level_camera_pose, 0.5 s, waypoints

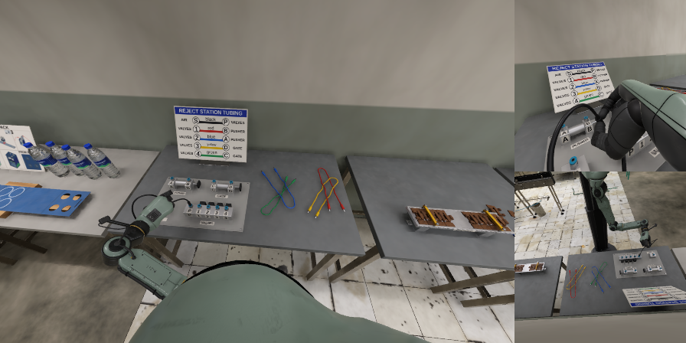R -414 645 419, -26 63 73, 74 -35 57, 1, tips 22 41 129, 25 67 131, 8 54 76, -14 52 67. Base. Head -15 48. Camera 799, 0 74 67, 100 0 0
R396661355474563573574465557001t500500500i500500500m500500500r500500500 B500500500 E500500

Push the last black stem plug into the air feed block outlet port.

R389674356433552553562500578000t504526485i505477485
